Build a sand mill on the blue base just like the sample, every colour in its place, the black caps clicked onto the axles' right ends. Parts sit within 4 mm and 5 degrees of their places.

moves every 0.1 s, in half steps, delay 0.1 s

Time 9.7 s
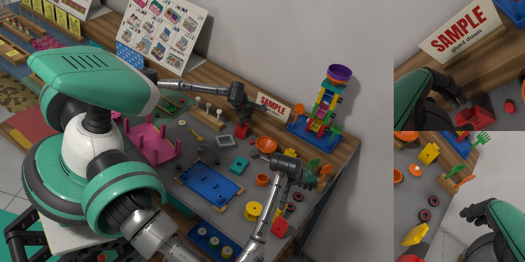C543 R594723434513598489566500575096t515488623i521606624m504606625r487607622l472604602e538715355 L571748538499600500446500416029t515475625i523431625m506431625r490460566l478461560e475710539

L498524501
hold
L500504500
hold
hold
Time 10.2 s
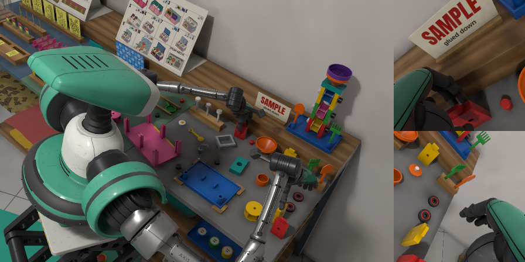C543 R594722434513598489566500575096t515488623i521606624m504606625r487607622l472604602e538715355 L571753538500600500446500416029t515475625i523431625m506431625r490460566l478461560e475711539

Lt500496500i500502500m500503500
Lt500494500i500504500m500505500
Lt500494500i500504500m500505500
L500500500t500495500i500504500m500505500
Lt500495500i500504500m500505500
Lt500495500i500504500m500505500
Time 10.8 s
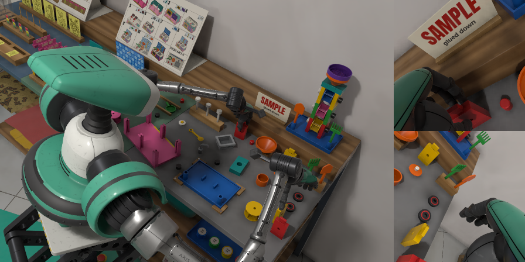C543 R594723434513598489566500575096t515488623i521606624m504606625r487607622l472604602e538715355 L571753538500600500446500416017t515468625i524436625m506437625r490460566l478461560e475711539

Lt500495500i500504500m500505500
Lt500500499i500505500m500500499
Lt500494498i500502500m500503499
Lt501485495i499504498m500506497r500500497l501500498
Lt502477492i498507497m500510496
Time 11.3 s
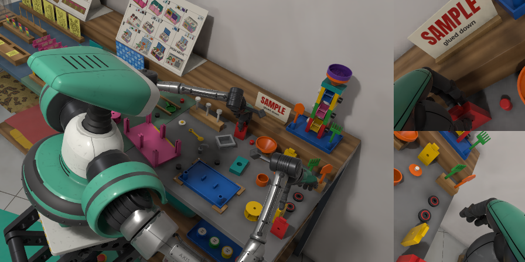C543 R594723434513598489566500575096t515488623i521606624m504606625r487607622l472604602e538715355 L571753538500600500446500416011t515467625i524440626m506440625r490460566l478461560e475711539

Lt502477491i498509496m499511495r500500497l501500497
Lt502479492i499510496r500500497l501500497
Lr500500497
Lr500500497l500500498
Lr500500497l500500498
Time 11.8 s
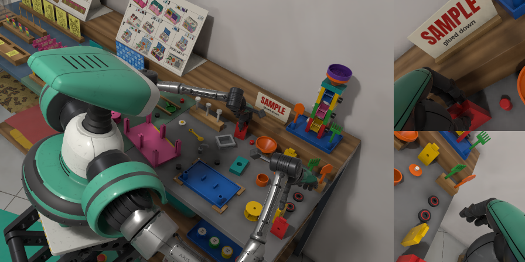C543 R594723434513598489566500575096t515488623i521606624m504606625r487607622l472604602e538715355 L571753538500600500446500416009t516464624i524440625m506441625r490460561l479461555e475711539

hold
L500494500r500499497l500499498
L500476500
L498452497499502498500
L489430486499516498500r500499499l500499499
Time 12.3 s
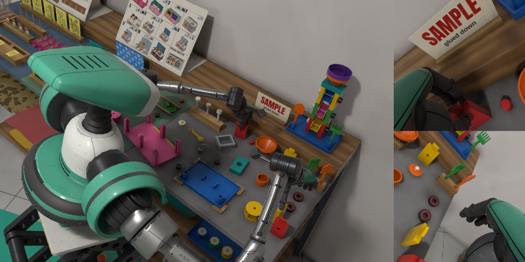C543 R594723434513598489566500575096t515488623i521606624m504606625r487607622l472604602e538715355 L571751538500600500446500416009t516464624i524440625m506441625r490459557l479460552e475711539

L479420469500534500500
L465420446501550502500
L455428429501560502500r499499499l500499499e462480534
L448442417498566501500e460486534
L445458412498568501500e461492528
